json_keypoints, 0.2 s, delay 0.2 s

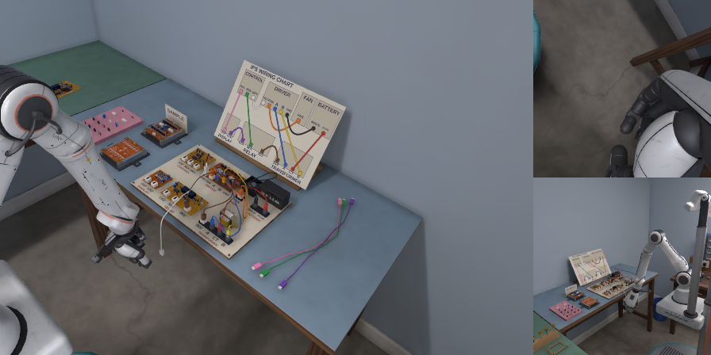R 475 79 685, 28 -39 -88, -4 91 -41, 8, tips 24 45 155, 25 88 157, 9 61 105, -14 57 94, -30 56 84. Base. Camera 114 -591 1719, 62 42 -66, 63 -77 11
{"arm": {"points": [441.7, 125.1, 790.9, 475.6, 66.0, 691.1, 474.6, 91.7, 679.5], "thumb": [24.3, 45.2, 154.9], "index": [24.8, 88.0, 157.0], "middle": [8.8, 61.4, 105.3], "ring": [-13.9, 57.2, 94.3], "little": [-30.4, 55.6, 84.3]}, "base": [0.0, 0.0, 0.000]}

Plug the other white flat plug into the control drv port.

{"arm": {"points": [442.5, 81.9, 783.8, 490.0, 56.1, 675.8, 485.7, 83.0, 671.0], "thumb": [24.4, 45.2, 154.8], "index": [24.8, 87.4, 156.8], "middle": [9.2, 61.7, 105.1], "ring": [-13.9, 57.2, 94.2], "little": [-29.7, 55.6, 83.9]}, "base": [-0.2, 0.1, 0.000]}
